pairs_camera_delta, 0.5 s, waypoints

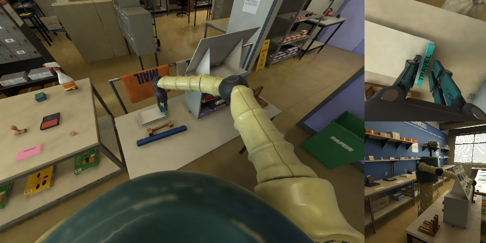R -153 -109 992, 0 63 78, 90 -33 27, 30. Base. Head 8 51. Camera 766, 0 -62 -78

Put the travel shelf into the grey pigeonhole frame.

position x=+1 y=+9 z=+11 rotation rx=+0.1 ry=+0.0 rz=+0.0 | base forward=+0 left=+0 turn_left=+0.0 | head pan=+0.1 tilt=+0.0
